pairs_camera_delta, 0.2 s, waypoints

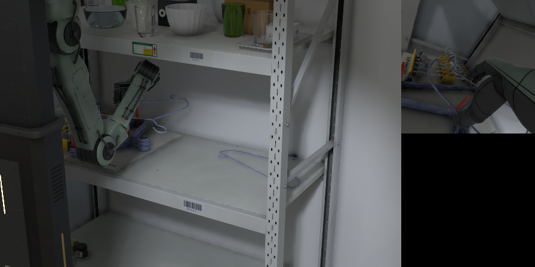R -284 -89 2345, -18 81 55, -37 -58 73, 91, tips 19 1 149, 30 110 150, 8 112 150, -13 51 67. Base. Camera 901, -1 -94 -35

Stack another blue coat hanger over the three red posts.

position x=-43 y=+3 z=+8 rotation rx=-3.6 ry=-9.2 rz=-9.8 grip=-14 thumb thumb_x=+0 thumb_y=+24 thumb_z=+0 index index_x=-1 index_y=-11 index_z=+0 middle middle_x=+0 middle_y=-11 middle_z=-1 ring ring_x=+0 ring_y=+0 ring_z=+0 | base forward=+0 left=+0 turn_left=+0.0
